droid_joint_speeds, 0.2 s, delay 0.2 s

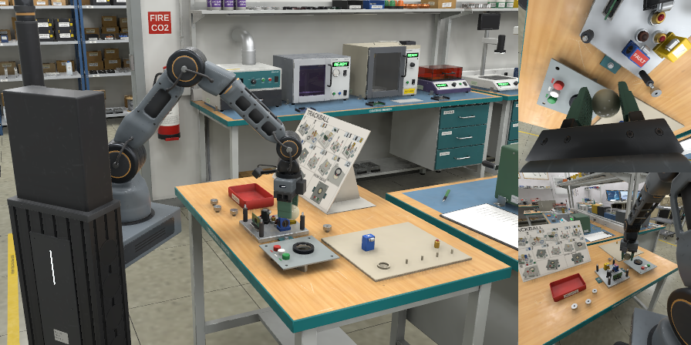R joints 66 31 104 1 46 19, 245 -417 101, 1 0 -100, 100 7 1, 42. Torso joints 464. Base. Camera -1088 -962 666, 86 41 -30, 43 -90 0

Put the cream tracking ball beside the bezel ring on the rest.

[0.28, 0.30, -0.29, 0.00, -0.01, -0.28, 0.62, 0.000, 0.000, 0.000, 0.00]
